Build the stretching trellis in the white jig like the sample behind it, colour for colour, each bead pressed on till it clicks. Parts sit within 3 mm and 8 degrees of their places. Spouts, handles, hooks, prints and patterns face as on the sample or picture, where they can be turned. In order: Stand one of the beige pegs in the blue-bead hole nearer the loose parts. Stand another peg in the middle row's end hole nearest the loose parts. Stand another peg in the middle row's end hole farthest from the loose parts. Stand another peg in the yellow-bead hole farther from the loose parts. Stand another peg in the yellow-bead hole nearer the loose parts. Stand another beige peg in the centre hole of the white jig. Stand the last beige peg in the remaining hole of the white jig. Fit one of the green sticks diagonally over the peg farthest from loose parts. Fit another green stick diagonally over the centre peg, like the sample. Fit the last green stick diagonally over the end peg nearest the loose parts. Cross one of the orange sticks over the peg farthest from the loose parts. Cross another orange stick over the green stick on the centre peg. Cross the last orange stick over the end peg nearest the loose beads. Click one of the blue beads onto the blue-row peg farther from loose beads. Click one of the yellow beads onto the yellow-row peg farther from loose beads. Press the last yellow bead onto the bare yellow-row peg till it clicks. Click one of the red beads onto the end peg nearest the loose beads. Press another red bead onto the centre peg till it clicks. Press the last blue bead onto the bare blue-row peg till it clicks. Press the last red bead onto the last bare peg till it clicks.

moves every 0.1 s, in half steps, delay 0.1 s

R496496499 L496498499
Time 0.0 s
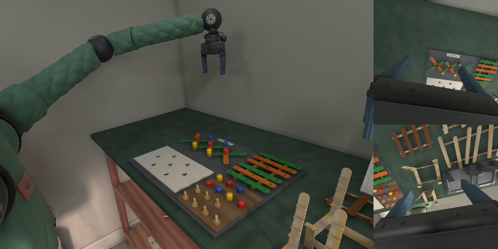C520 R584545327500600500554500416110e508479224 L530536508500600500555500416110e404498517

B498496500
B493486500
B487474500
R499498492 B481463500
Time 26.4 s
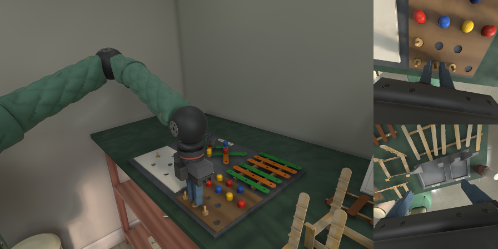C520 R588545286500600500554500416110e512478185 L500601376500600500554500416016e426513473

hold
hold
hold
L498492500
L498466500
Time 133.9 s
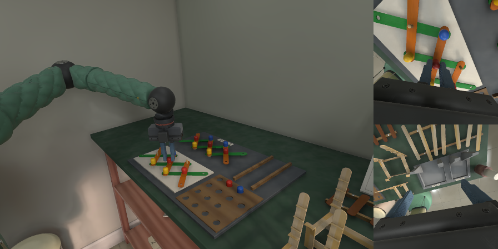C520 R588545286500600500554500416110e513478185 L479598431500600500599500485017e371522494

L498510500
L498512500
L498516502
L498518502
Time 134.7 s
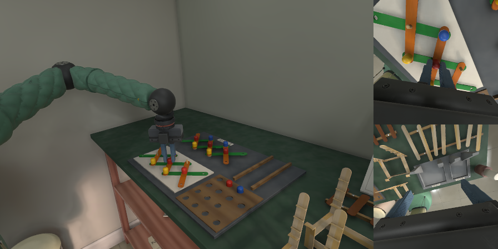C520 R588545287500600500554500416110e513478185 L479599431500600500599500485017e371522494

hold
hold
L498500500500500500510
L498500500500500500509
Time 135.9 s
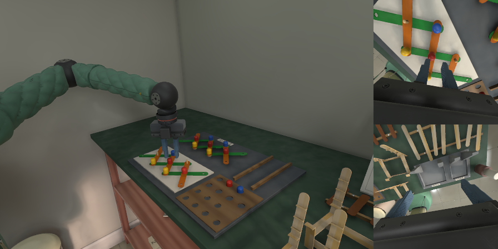C520 R588545286500600500554500416110e513478185 L485593426500600500598500478026e379518492

L574492438500514500500
L576494434498516500500e611492470
L576494434498516500500e609492466
L576496436500514498500e606498463
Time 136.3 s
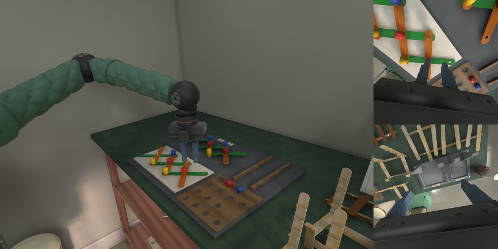C520 R588545287500600500554500416110e513478185 L502592412499600500595501468026e401515486

L576498436500514498500e604504459
L574500438500516498500e599504456
L574502438500516498500e598506452
L576502436500514500500e598510448
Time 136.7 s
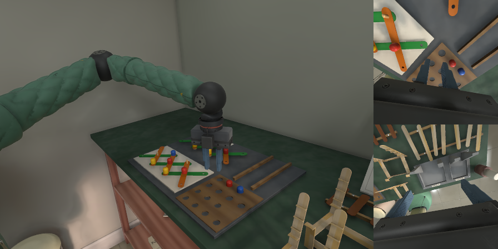C520 R588545286500600500554500416110e513478185 L519592398500600500590500457026e422514476

L571508439498514500500e590518451
L555522455498516498500
L531524473500512498500
L512512490500506498500
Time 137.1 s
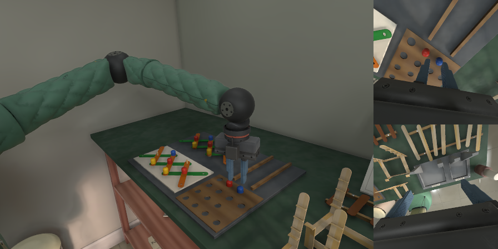C520 R588545286500600500554500416110e513478185 L531597387499600500585500448026e437517468

hold
hold
hold
L498506498
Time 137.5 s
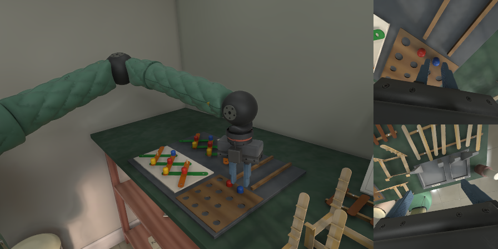C520 R588545286500600500554500416110e512478184 L532597387500600500585500447026e437518468

L498514498
L496520499
L496520501
L498512502
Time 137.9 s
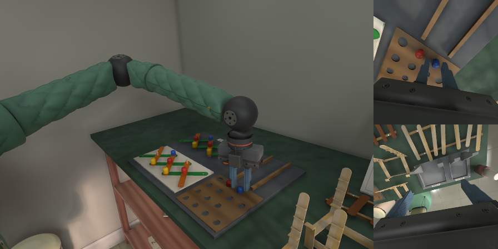C520 R588545286500600500554500416110e512478185 L532602387500600500585500447026e438520468

L498502500
hold
hold
L498496502500500500474
hold
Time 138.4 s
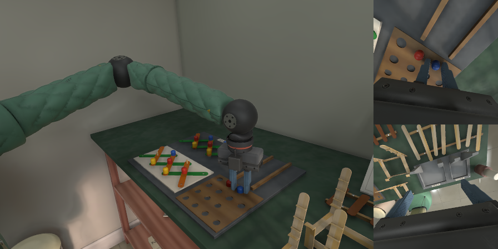C520 R588545286500600500554500416110e512478185 L532602387500600500585500447026e438520468

hold
hold
L496492499
L496466499
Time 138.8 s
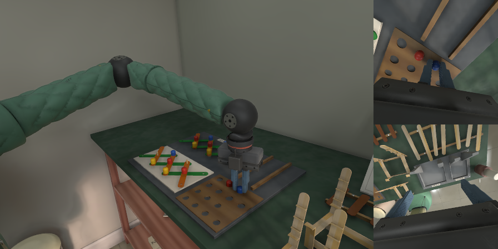C520 R588545286500600500554500416110e512478185 L532602387500600500585500447017e438520468

L495442503
L480446519e480480509
L461464540e462486522
L445478560e443494535
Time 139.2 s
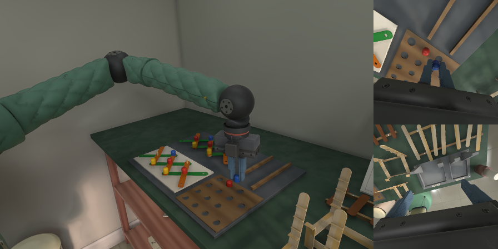C520 R588545286500600500554500416110e513478185 L528592391500600500585500447016e431515471

L435488570
L432496576
L432498576
L433498574e423512537
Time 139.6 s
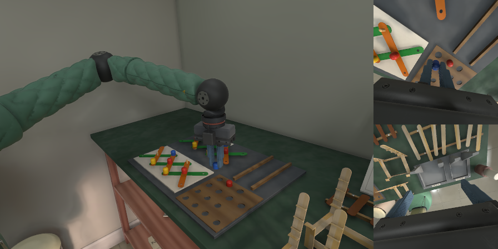C520 R588545287500600500554500416110e513478184 L514591407500600500585499447016e413516481

L431500573e419510535
L431502573e417514532
L433504574e418518528
L445514558e440520520
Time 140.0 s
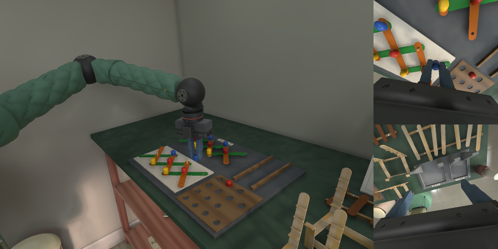C520 R588545286500600500554500416110e513478184 L499591423500600500585499447016e392518489

L460522544
L480514521
hold
L498496500
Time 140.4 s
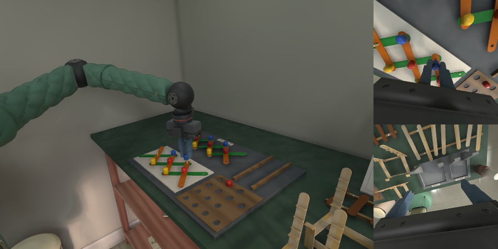C520 R588545286500600500554500416110e513478184 L494595429500600500585500447016e386520491

hold
hold
hold
L498500502
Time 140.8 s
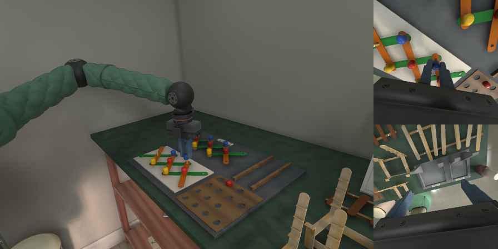C520 R588545287500600500554500416110e513478185 L494595429500600500585500447016e386520491

L499504504
L499506504
L498508502
L498508500
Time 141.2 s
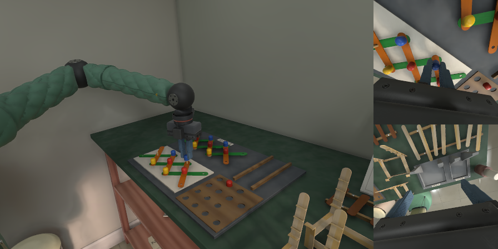C520 R588545286500600500554500416110e513478185 L494597429500600500585500447016e386521492

L498508500
L498508500
L498510500
L498510500
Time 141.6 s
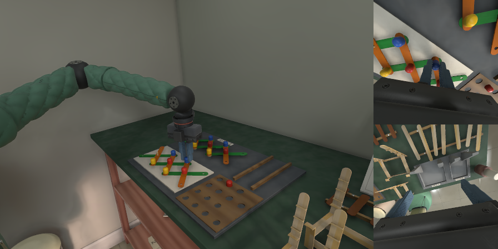C520 R588545286500600500554500416110e513478184 L494599429500600500585500447016e386523492

L498510500
L496512501
L496516501
L498518502
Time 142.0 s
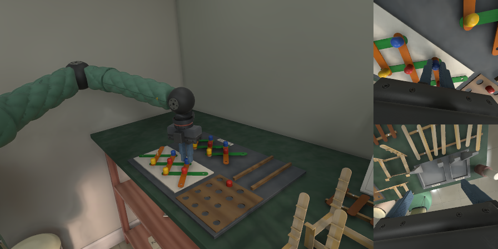C520 R588545286500600500554500416110e513478185 L494600429500600500585500447016e386523492

L498498502
hold
hold
hold
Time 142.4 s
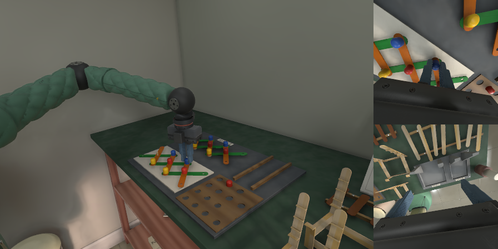C520 R588545287500600500554500416110e513478185 L495599430500600500585500447016e386523492

hold
hold
L498498500500500500510
hold
hold
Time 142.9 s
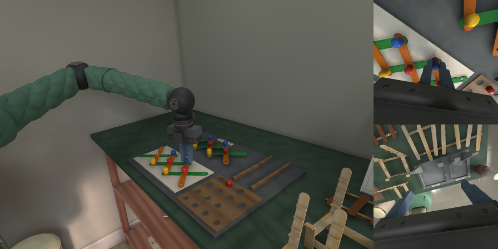C520 R588545286500600500554500416110e513478185 L494599429500600500585500447018e386523492

hold
L496492499
L496478499
L503468494
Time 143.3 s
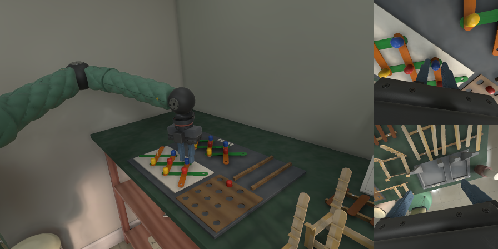C520 R588545286500600500554500416110e513478184 L494599429500600500585500447026e386523492

L520468477
L538476458
L555484439e588484473
L565492428e601488467
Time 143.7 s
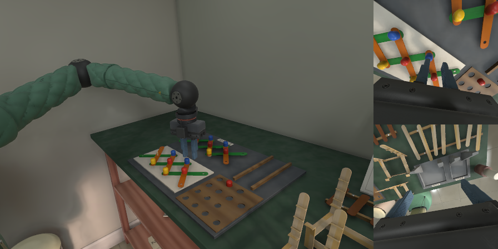C520 R588545286500600500554500416110e513478184 L501593423500600500585500447026e397519488

L566496426e602494463
L566498426e601496458
L566500426e599502456
L560506433e591508457
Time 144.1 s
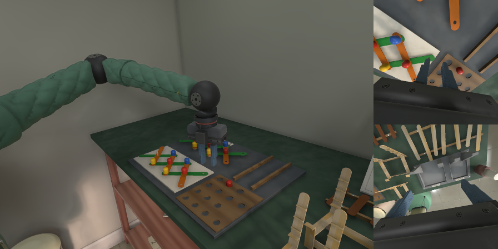C520 R588545286500600500554500416110e513478185 L515593406499600500585501447026e417517479

L550518444e577516463
L530522465e551516474
L513512484e529514487
L501502496
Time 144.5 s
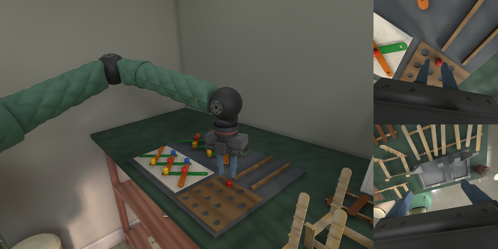C520 R588545286500600500554500416110e513478185 L525597395500600500585500447026e428518474

hold
hold
L498506500
L498514498
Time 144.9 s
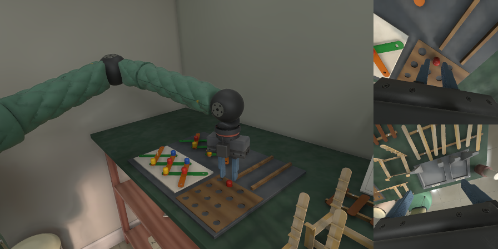C520 R588545286500600500554500416110e513478184 L525597395500600500585500447026e429519474

L498520498
L498520500
L498512500
L498502500
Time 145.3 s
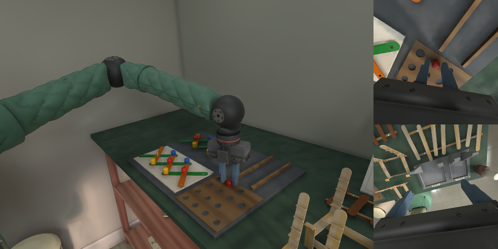C520 R588545286500600500554500416110e513478184 L525602395500600500585500447026e430521474

hold
hold
L498498500500500500473
hold
hold
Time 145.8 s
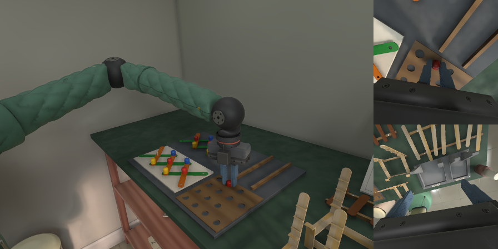C520 R588545286500600500554500416110e513478185 L525602395500600500585500447017e430521474

hold
L498480502
L498452502
L486440510
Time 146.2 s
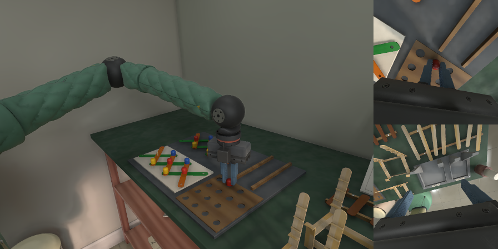C520 R588545287500600500554500416110e513478185 L526598395500600500585500447016e429519474

L465454526e467482515
L445470545e444492529
L431484561e426502538
L423492568e418508541
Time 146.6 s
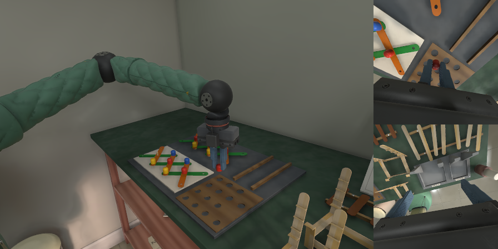C520 R588545287500600500554500416110e513478185 L515591404500600500585500447016e415516480

L421496570e414508538
L421496568
L421496568
L421498570
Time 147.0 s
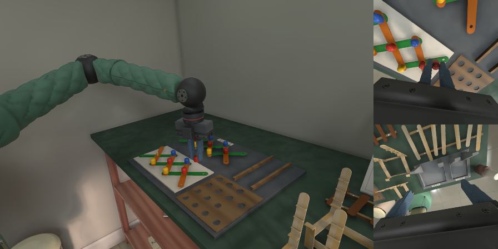C520 R588545286500600500554500416110e513478184 L498590419500600500585500447016e394518489

L421498570e406516524
L421500572e401514521
L423500568e406518516
L421502568e402524514
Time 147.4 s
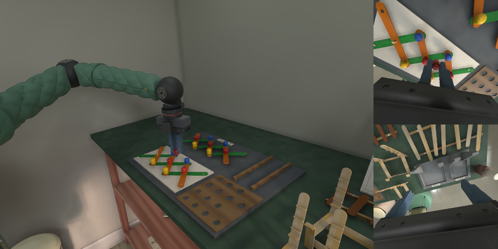C520 R588545286500600500554500416110e513478184 L482591435500600500585500447016e371521494

L421504570e401526509
L431510561e418524504
L445518547
L467518529
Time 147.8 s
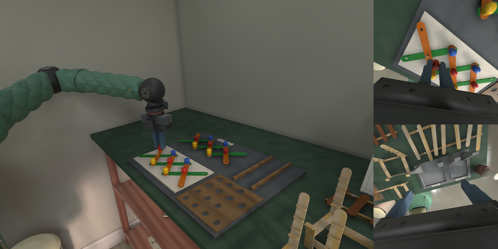C520 R588545286500600500554500416110e513478184 L467593448500600500585500447016e351527495

L484510511
hold
hold
hold
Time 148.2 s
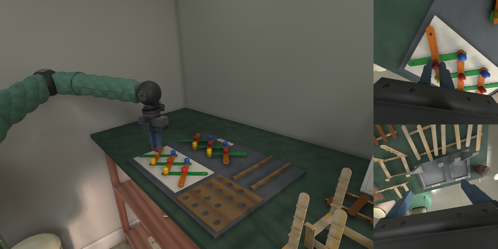C520 R588545287500600500554500416110e513478185 L466595449500600500585500447016e348528495

L498498500
L498502500500500498500
L498506498
L498508498
L498508500
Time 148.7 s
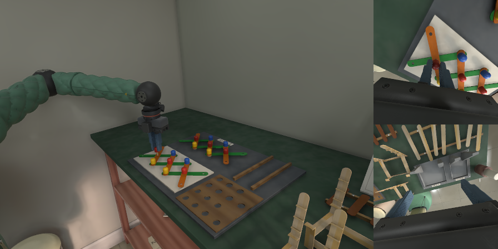C520 R588545287500600500554500416110e513478185 L466596449500600500585500447016e348528495

L498508500
L498508500
L498510500
L498510500
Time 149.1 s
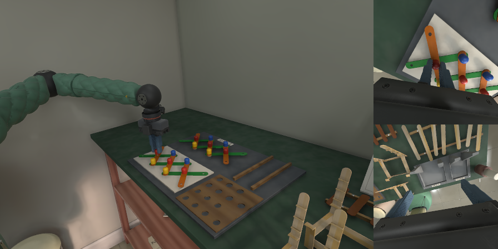C520 R588545287500600500554500416110e513478185 L466598449500600500585500447016e349529495

L498510500
L498512500
L498516500
L498516500
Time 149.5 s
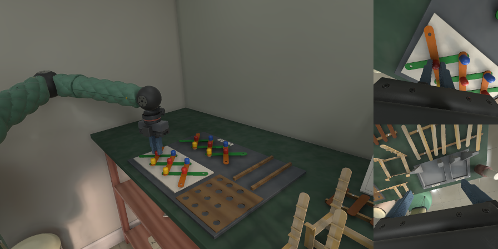C520 R588545286500600500554500416110e513478185 L466600449501600501585500447016e349530496

L498498502
hold
L498500500
hold
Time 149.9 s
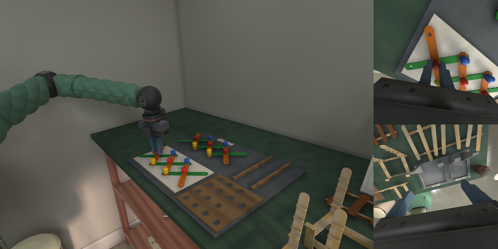C520 R588545287500600500554500416110e513478185 L466599449500600500585500447016e349530495

hold
hold
L498498500
hold
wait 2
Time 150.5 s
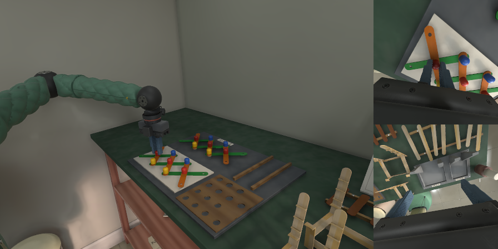C520 R588545287500600500554500416110e513478185 L466599449500600500585500447016e349530496

L498498500500500500523
hold
hold
hold
L498494500
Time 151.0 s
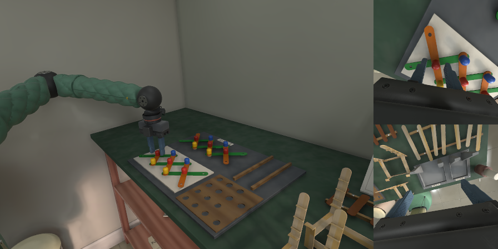C520 R588545287500600500554500416110e513478185 L466599449500600500585500447039e349530496

L498482500
L498464498
L501436492
L507412485
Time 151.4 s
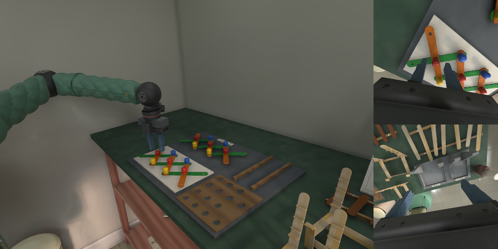C520 R588545287500600500554500416110e513478185 L466592449500600500585500447039e349528495

L514400476e529458495
L518402469e536452494
L518416469e538460494
L517440474e535472496
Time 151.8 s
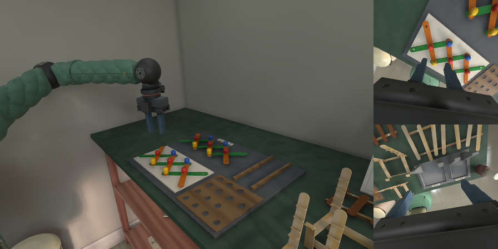C520 R588545286500600500554500416110e513478185 L470572443500600500585500447039e354519494

L508468487
L501490496
hold
hold
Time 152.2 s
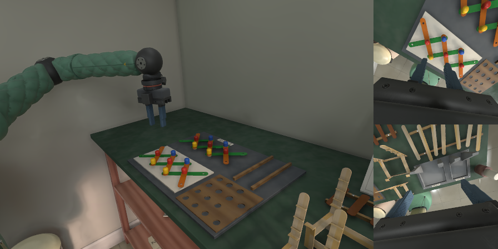C520 R588545287500600500554500416110e513478185 L471568441500600500585500447039e356517493

hold
hold
hold
hold
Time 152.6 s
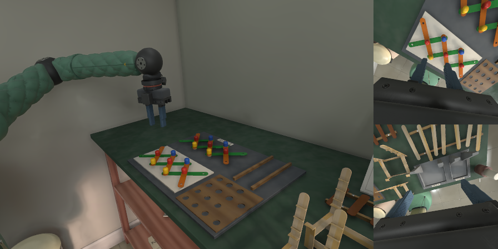C520 R588545286500600500554500416110e513478185 L471568441500600500585500447039e356517493

hold
hold
hold
hold
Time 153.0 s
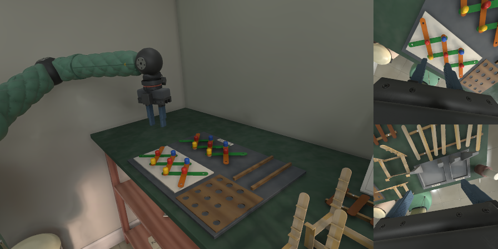C520 R588545286500600500554500416110e513478185 L471568441500600500585500447039e356517493

done
